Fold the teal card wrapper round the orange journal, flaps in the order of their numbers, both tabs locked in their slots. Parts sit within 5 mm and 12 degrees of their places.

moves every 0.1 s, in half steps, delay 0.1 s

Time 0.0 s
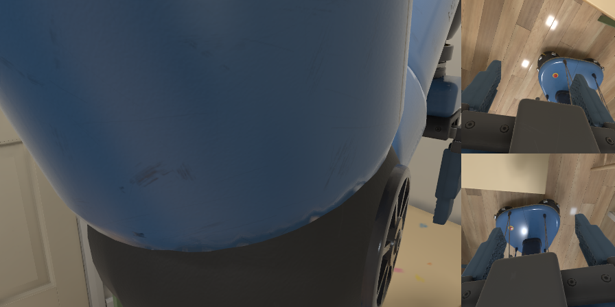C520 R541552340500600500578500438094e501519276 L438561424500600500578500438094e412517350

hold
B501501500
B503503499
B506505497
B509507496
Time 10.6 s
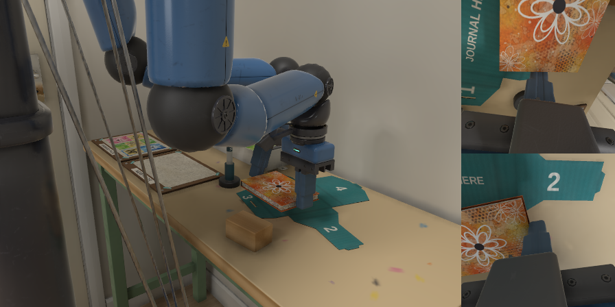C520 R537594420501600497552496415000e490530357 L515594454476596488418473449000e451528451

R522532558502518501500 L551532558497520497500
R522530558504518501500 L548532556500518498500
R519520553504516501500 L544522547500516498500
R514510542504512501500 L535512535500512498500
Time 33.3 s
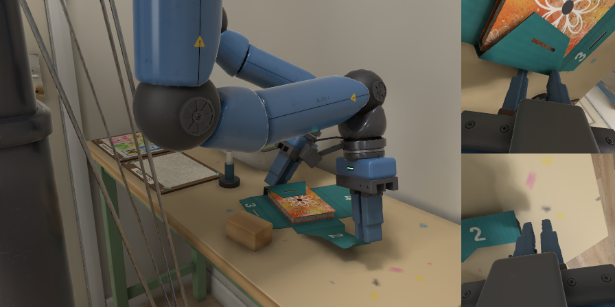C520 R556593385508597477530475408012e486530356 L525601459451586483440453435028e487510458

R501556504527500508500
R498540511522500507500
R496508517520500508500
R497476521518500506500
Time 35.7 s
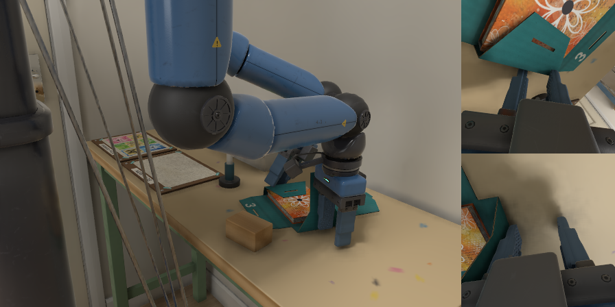C520 R549604409500600501530501405050e489530358 L525601459451586483440453435028e487510458

hold
R502510500
R500516500
R499512504
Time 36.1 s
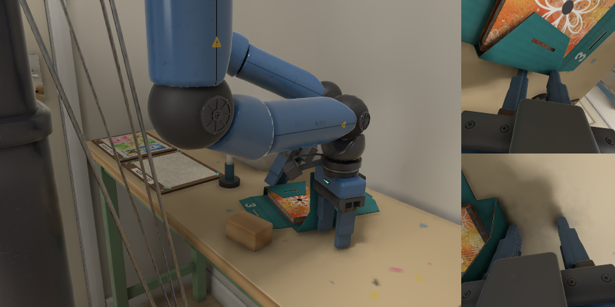C520 R549606409500600501530500405050e489530358 L525601459451586483440453435028e487510458

R498502511
R498498511
R501494506
R499492506
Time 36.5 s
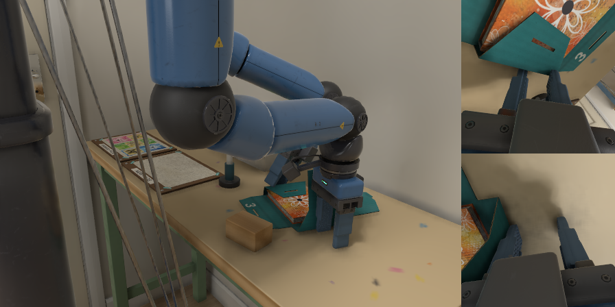C520 R548606410500600500530500405050e490530358 L525601459451586483440453435028e487510458

R500490508
R498488511
R499488513
R497490515
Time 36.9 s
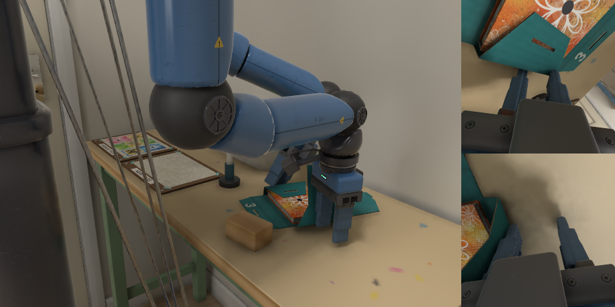C520 R548603411501600500530500405049e490530358 L525601459451586483440453435028e487510458

R496492517
R497492521
R496496519502500501539
R504496499514500505500
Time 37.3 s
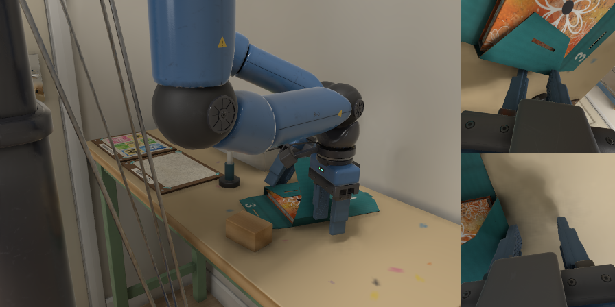C520 R547601414500600501530501405050e490530359 L525601459451586483440453435028e487510458

R508494484527500510500
R499488506535500510500
R488484546535500510500
R478486573531500511500
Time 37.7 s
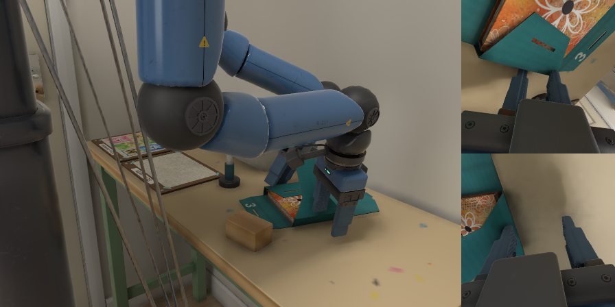C520 R546599415494597521530522407070e486530357 L525601459451586483440453435028e487510458

R476490582525500510500
R483502559518500506500
R492512529 L499514502
R497510515496500499500 L499506502
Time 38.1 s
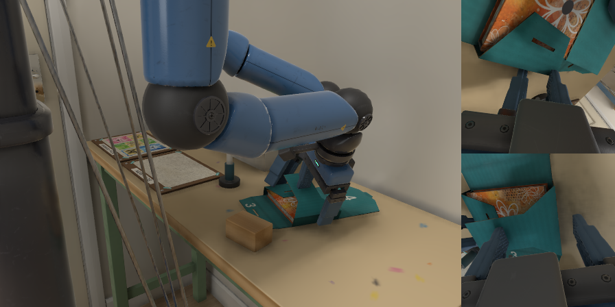C520 R542598429489592537528539412088e488530357 L525601459451586483440453435028e487510458

R498502517485500495492 L499498502
R499500513480500492500 L499498504
R499502504478500493500
R497506505475500491500
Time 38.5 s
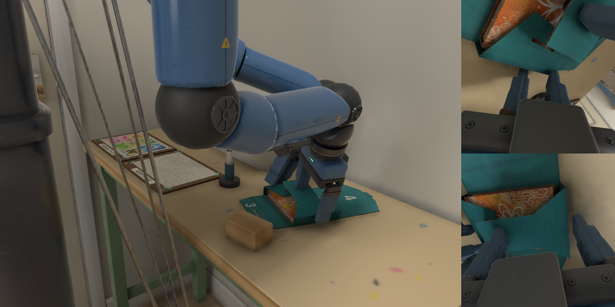C520 R542599431492596526529527408088e491531359 L525601460452586484440454435026e484513458

R497506507475500491500
R497502505485500495500
R500500502 L500500500
hold
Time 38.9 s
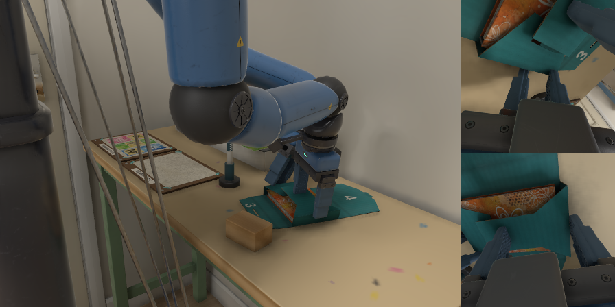C520 R541600432497599512530513405080e494531363 L525601460452586484439455435026e484513458

R500500500
hold
hold
hold
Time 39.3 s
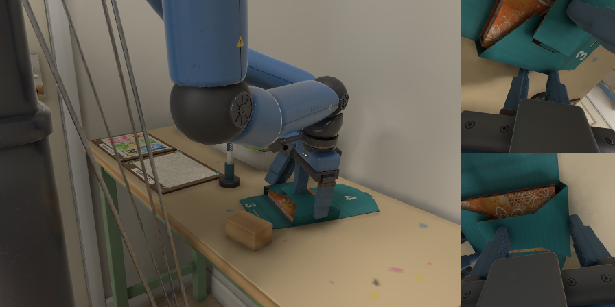C520 R541600432497599513530513406080e494530363 L525601460452586484439455435026e484513458

L498500500
R498500499 L496500499
R496500499
hold
